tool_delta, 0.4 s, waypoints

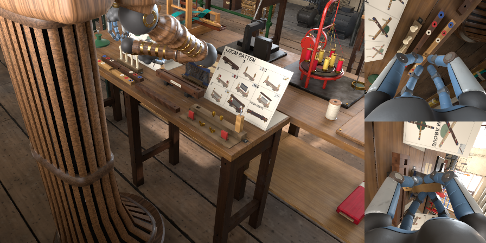R -111 780 1765, 50 50 71, 74 -67 -6, 26, tips 0 -23 175, 19 -12 173, -3 22 174, -18 13 172. L -353 729 1906, 0 100 0, 55 0 -83, 23, tips 0 22 179, 21 0 178, 0 -21 178, -21 0 178. Base. Camera 1821, 1 57 82, 100 -1 0

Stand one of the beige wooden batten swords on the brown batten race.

R524487526468508532485t498526481i470532477m521471478r523466482 L500500500500500500501t500500500i500500500m500500500r500500500 B500500500
